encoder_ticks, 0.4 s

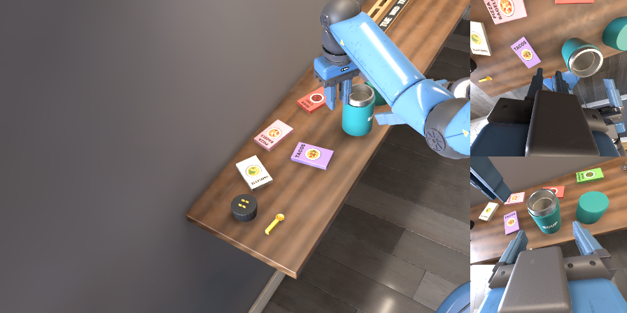R joints -31 -12 104 -31 -41 41, 503 -45 105, 84 12 -54, 10 -99 -6, 94. L joints -18 31 75 0 -105 -6, 590 52 148, 1 -1 -100, -40 -92 0, 24. Torso joints 830. Base. Camera 107 727 903, 54 -40 -74, -70 -70 -13
1692,1908,3231,1698,1586,2517,94,1847,2400,2897,2050,852,1984,24,830,0,0,2048

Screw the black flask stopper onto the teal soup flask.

1659,1914,3121,1351,1708,2825,94,1958,2375,2925,2048,847,2108,78,830,0,0,2048
